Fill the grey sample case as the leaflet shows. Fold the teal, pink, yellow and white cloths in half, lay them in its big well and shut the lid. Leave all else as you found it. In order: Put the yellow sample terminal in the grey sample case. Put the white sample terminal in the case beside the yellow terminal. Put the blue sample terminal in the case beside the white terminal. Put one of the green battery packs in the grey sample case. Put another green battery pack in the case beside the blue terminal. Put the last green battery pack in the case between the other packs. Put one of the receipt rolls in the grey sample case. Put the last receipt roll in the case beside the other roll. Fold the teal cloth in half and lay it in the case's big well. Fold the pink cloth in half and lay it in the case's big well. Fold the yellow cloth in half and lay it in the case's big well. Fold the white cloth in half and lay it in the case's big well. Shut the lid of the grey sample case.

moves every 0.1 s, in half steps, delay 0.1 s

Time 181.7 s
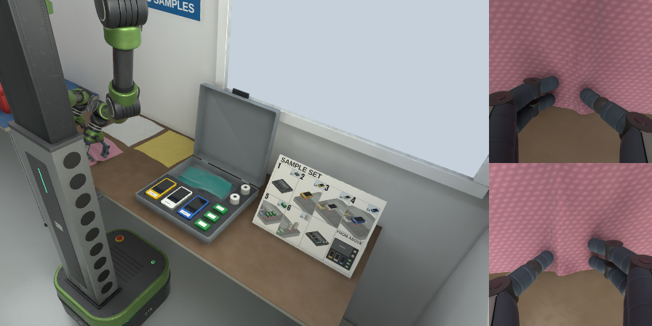C536 R343739574500600500567500574040t500471645i512528647m488529647e400642526 L308740607501600501433501426026t500520643i512478645m488475645e326644544

hold
Rt500506498i500495499m500491499
Rt500504499m500492499 Lt500503501i500498501m500500501
Rt500506498i500494499m500489498 Li500499501m500501501
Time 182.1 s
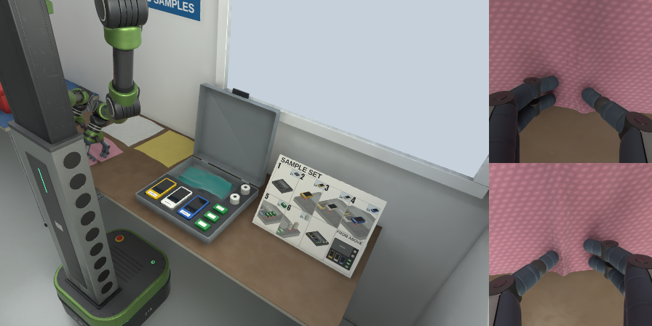C536 R343740574501600501567499574030t500478644i512523646m488528646e400642525 L309740607500600501433501426028t500522644i512478646m488476646e326644544

R498504494t500505499i500495499m500488498 Lt500503501
Rt500509497i500492498m500485497 Lt500501500
Lt500495499i500504499m500504499
Rt500504499i500496499m500492499 Lt500491497i500507498m500507498
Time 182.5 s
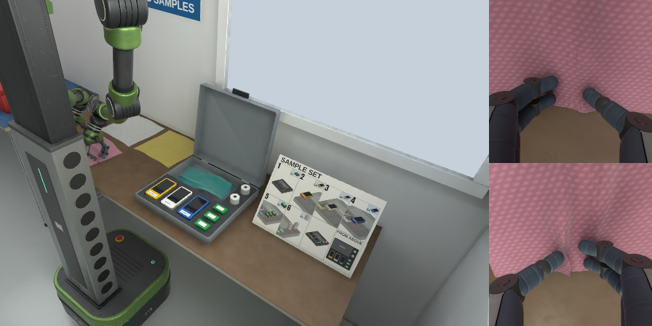C536 R343740574501600501567499574016t500485642i512516644m488520645e400642525 L308740607501600501433501426030t500523645i512477646m488476646e326644544

Rt500499502i500500501m500497501 Lt500490497i500508498m500508498
Lt500489496i500509497m500512497
R498502497t500498502m500499501 Lt500492498i500507498
Rt500498501i500501501 L501502497t500496499i500504499
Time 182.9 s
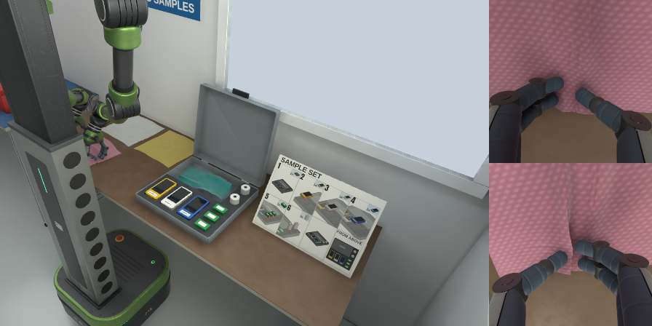C536 R343740573501600501567499574010t500488643i512514644m488515645e400643525 L308740607501600501433501426013t500513642i512485644m488480645e326644544

Rt500498501i500501501m500500501 Lt500500501i500501501m500504500
Rt500497501i500502501m500500501 Lt500502502i500499501m500500501
Rm500500501 L499500498t500504503i500498502m500498502
R501504497t500497501i500502501m500501501
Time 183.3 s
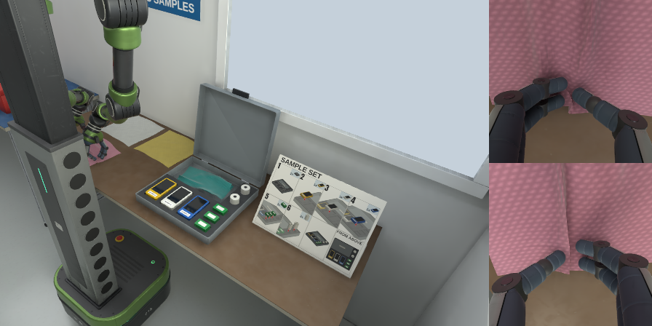C536 R343740573501600501567499574014t500485644i512515645m488516645e400642525 L309740607500600500433501426007t500511643i512488644m488486644e326644544

hold
hold
Ri500502501 L499494498t500502501i500498501
R499504496t500501500i500500501m500499500 L499486498t500503501m500498501
R497506495t500506498i500496499m500495499 L499478498t500504501i500497501m500497501
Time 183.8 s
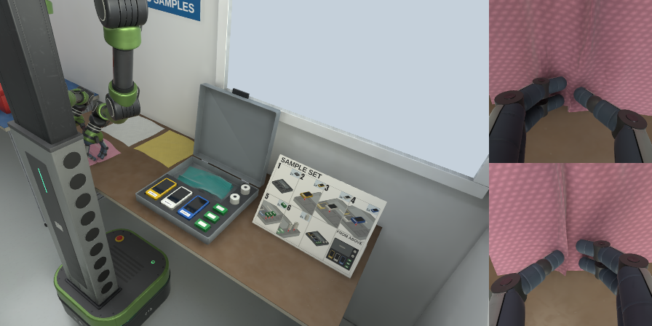C536 R343740573501600501567499574015t500484644i512515645m488517645e400643525 L308740607500600500433501426010t500513644i512487645m488486645e326644544

R496506493t500512495i500492497m500490497 L501476497t500505501i500496501m500496501
Rt500518492i500486495m500484495 L499478496t500510501i500491501m500492501
R497506492t500515493i500487495m500484495 L497484495t500506501i500495501m500496501
Ri500489496m500485495 L496490493t500509500i500491500m500492500
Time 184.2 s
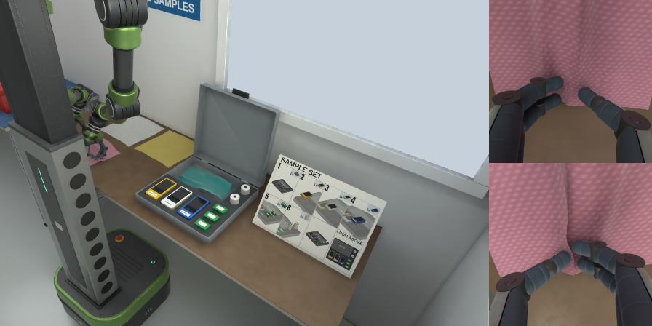C536 R343740573501600501567499574002t500493641i512509644m488514645e399643525 L308736607500600500433500426021t500519645i512482647m488481646e326644542

Rt500511495m500485495 L496496493t500503500i500496500m500497500
Lt500507500i500492500m500492500
Ri500489496 L498500497t500503500i500496500m500496500
Rt500512494m500485494 L498502497t500507500i500493500m500493500
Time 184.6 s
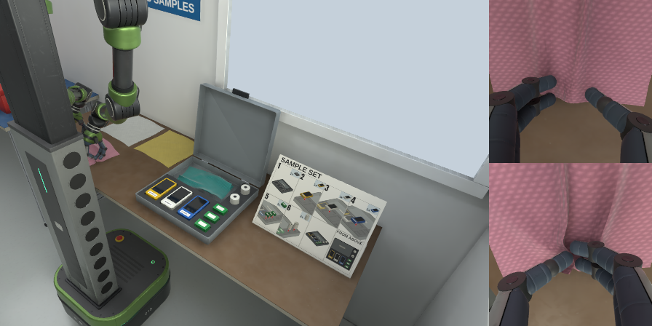C536 R342740573501600501567499574000t500494641i512508644m488512645e399643525 L308735606500600500433500426035t500527646i512475647m488475647e327643541

hold
hold
Lt500501500
Ri500489495
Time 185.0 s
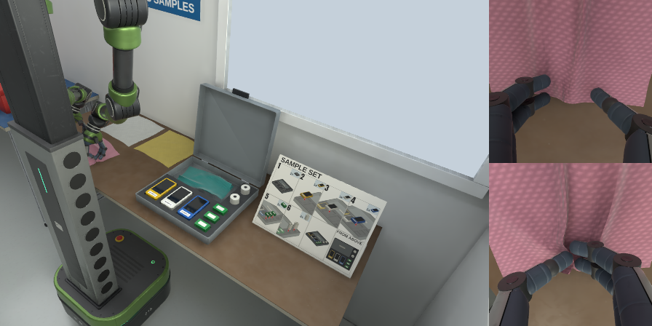C536 R342740573500600501567499574000t500494641i512508644m488511645e399643525 L307735606500600500433500426048t500533646i512468647m488468647e327643541

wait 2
L502506499t500498500i500502500m500501500
L503510498t500493499i500506499m500505499
L504516499t500498500i500502500m500501500
L503518498t500491498i500508498m500508499
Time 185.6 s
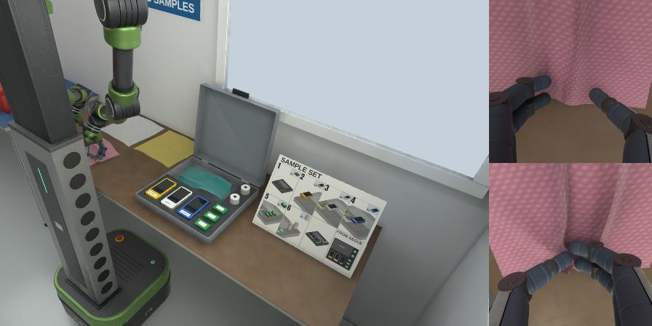C536 R342740573500600501567499574000t500494641i512508644m488511645e399643525 L308737606500600500433500426042t500529645i512471647m488470646e327643541

L502516499t500499500i500502500m500502500
L501512497t500495499i500504499m500504499
L501508497t500503501i500499501m500499501
L501506497t500502501
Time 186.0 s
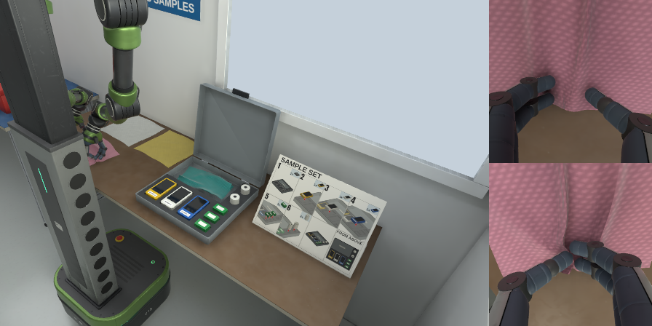C536 R342740573500600501567499574000t500494641i512508644m488511645e399643525 L308739606500600500433500426034t500525644i512474646m488474646e326644543

hold
L501504497m500499500
Lt500497500i500502500m500502500
Lt500493498i500505499m500505499
L499506498t500488497i500509498m500509498
Lt500483494i500514496m500514496
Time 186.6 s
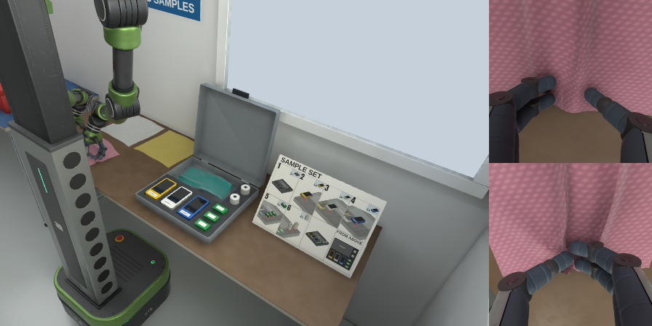C536 R342740573500600501567499574000t500494641i512508644m488511645e399642525 L308740606500600501433501426030t500523644i512476646m488475646e326644543

Lt500484494i500516495m500515496
Lt500490497i500513497m500510498
Lt500498501i500505500m500504500
L501500497t500502503i500500502m500501501
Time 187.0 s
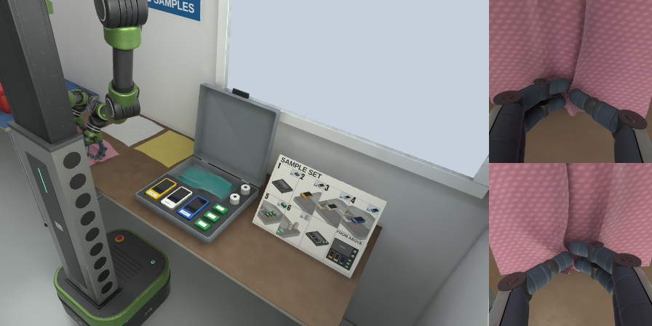C536 R342740573500600501567499574000t500494641i512508644m488511645e399643525 L308740606501600500433501426000t500507639i512490642m488488643e326644543

Lt500505503i500497502m500499501
Lt500509504i500494503m500496503
Lt500511504i500491503m500493503
Lt500510504i500491503m500493503
Lt500510503i500491503m500492503
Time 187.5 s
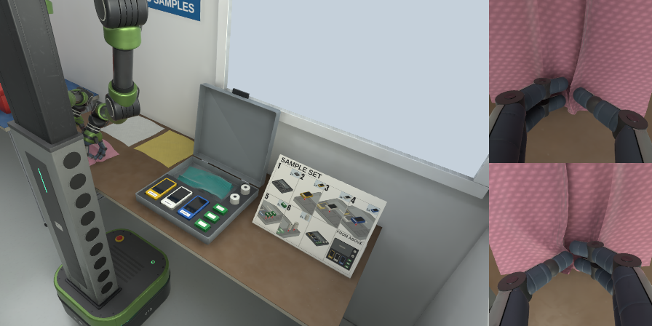C536 R342740573500600501567499574000t500494641i512508644m488511645e399643525 L308740606500600500433500426008t500513643i512488645m488487644e326644543

Lt500510503i500491502m500492502
Lt500510503m500492502
Lt500510503i500492502m500491503
Li500493502
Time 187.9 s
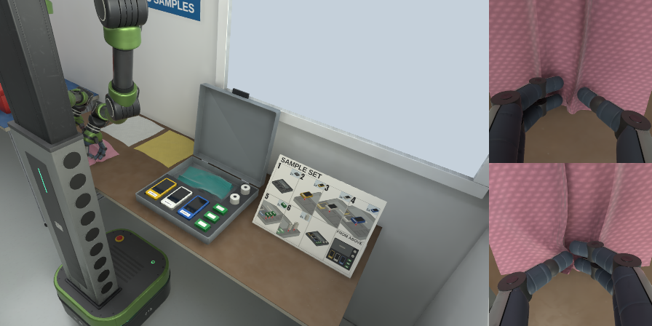C536 R342740573500600501567499574000t500494641i512508644m488511645e399642525 L308740606500600500433500426017t500517644i512483646m488483646e326644543

Lt500510502i500494502
Lt500501501i500499501m500499501
L499508496t500496499i500503499m500503499
Lt500489497i500508498m500507498
L498508494t500483493i500513495m500513495
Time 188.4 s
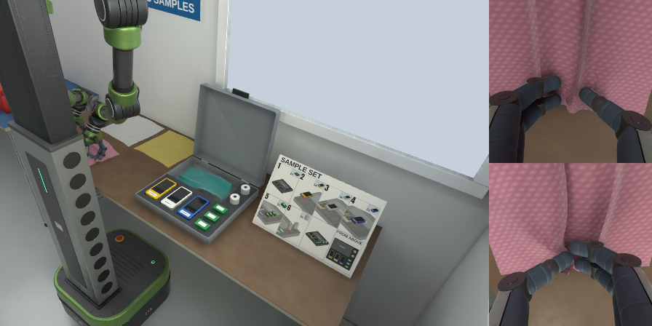C536 R342740573500600501567499574000t500494641i512508644m488511645e399643525 L308740606500600500433500426020t500518645i512481646m488482646e326644543

Lt500480491i500516494m500516494
Lt500486493i500513496m500516495
Lt500492497i500508498m500511497
Lt500492497
Lt500490496i500509497m500512496
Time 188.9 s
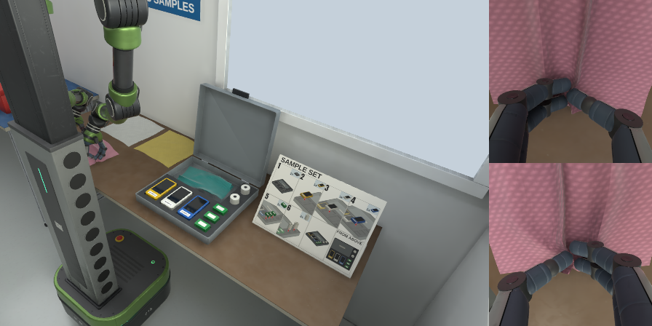C536 R342740573500600501567499574000t500494641i512508644m488511645e399643525 L308740606500600501433501426000t500504640i512492643m488491644e326644543

L497504495t500489495
Li500510496m500513495
Lt500488494i500511495
hold
Lm500514494
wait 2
R502500496 L498498497
R502494496 L498490497
R502486496 L498482497
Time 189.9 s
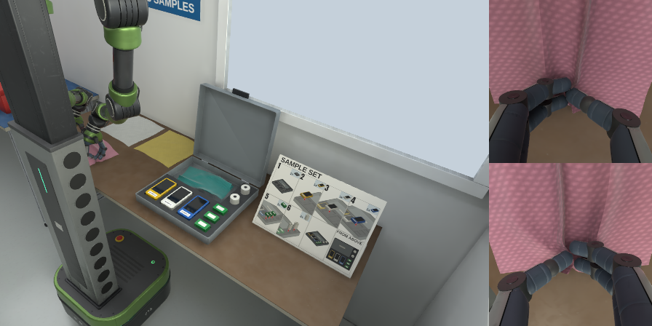C536 R342740573500600501567499574000t500494641i512508644m488511645e400643525 L308740606500600501433501426000t500504641i512492644m488491644e326644542

R502480496t500513494 L499478498
R502476496 L500476500m500513495
R502474496i500488495 L500474500
R502474499 L500472500
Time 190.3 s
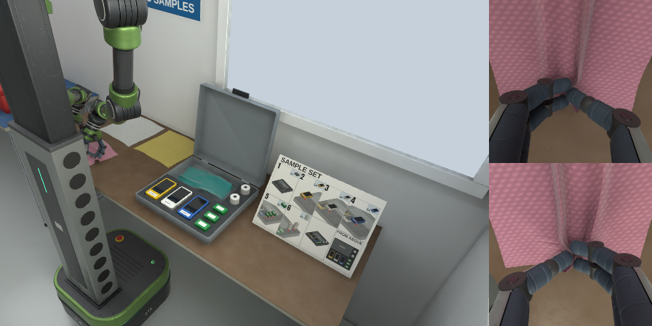C536 R342736572500600501567499574000t500494641i512508644m488510644e401643523 L307736605500600500433500426000t500504641i512492644m488492644e327643541

R501474497m500486494 L502474499i500511495m500513494
R502476499t500513493 L501476497
R501480497 L501478497
R502486499t500514493
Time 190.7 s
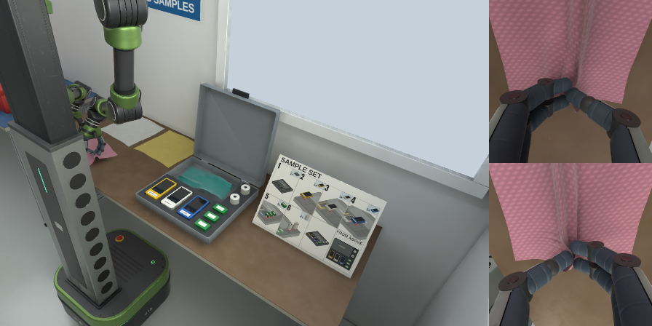C536 R342732572500600501567499574000t500494641i512508645m488510645e402644521 L307732605500600500433500426000t500504641i512493644m488492645e327643539

L500492500
Ri500487494
R501500497
hold
hold
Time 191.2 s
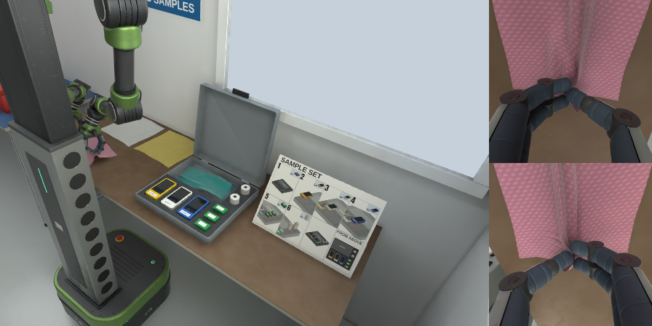C536 R342731572500600501567499574000t500494641i512508645m488510645e403644521 L307731606500600500433500426000t500504641i512493644m488492645e327643539

hold
R501492497 L501492497
R502484499 L501484497
R502476499 L501476497
R502472499 L500472500
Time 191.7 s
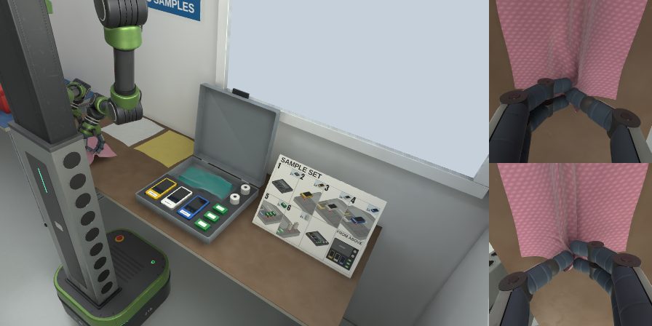C536 R342729572500600501567499574000t500494641i512508645m488510645e403644520 L307729605500600500433500426000t500504641i512493644m488492645e327643538

R501472497 L502470499
R501472497 L502470499
R501474497 L501472497
R502476499 L499476498
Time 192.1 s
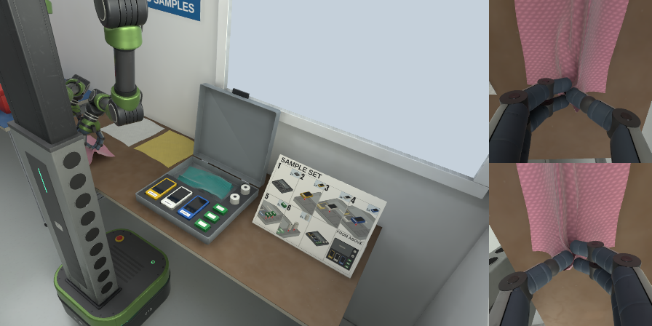C536 R342725572500600501567499574000t500494641i512508645m488510645e404644519 L307724606500600500433501426000t500504641i512493644m488492645e327642537

R502482499 L499484498
hold
hold
R501500497
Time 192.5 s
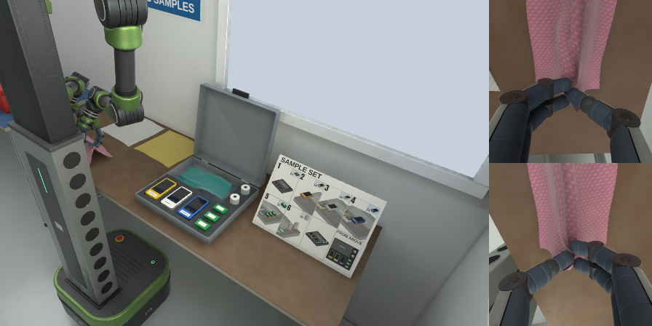C536 R342722572500600501567499574000t500494641i512508645m488510645e405645518 L307722606500600500433500426000t500504641i512493644m488492645e327642536

hold
R502500499 L502498499
R506496506502500499500 L506494506502500499500
R513490515503500498500 L513490515503500498500
R523482528507498496500 L521482527507500496500
R533476538508498494500 L528476539509498492500
R544470550510496491500 L540470548512496489500
